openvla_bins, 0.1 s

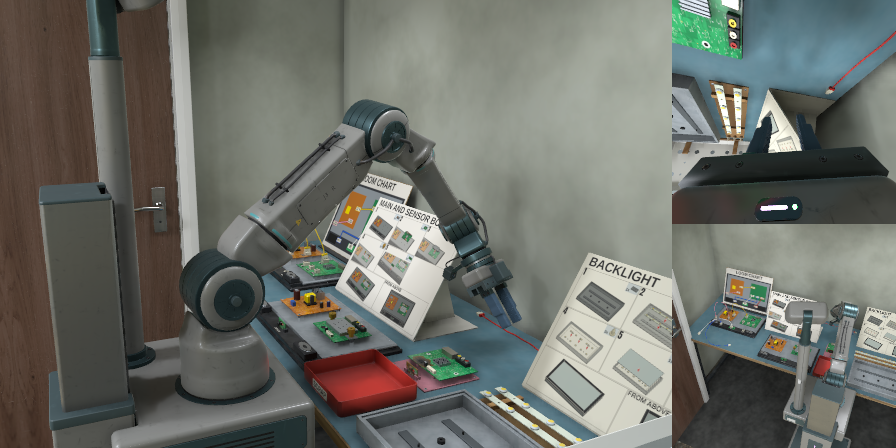R 360 197 1298, 43 88 -22, 68 -16 72, 35. Base. Camera 1431, 0 -97 -23

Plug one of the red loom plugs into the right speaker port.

147 137 135 124 129 123 81 128 128 128
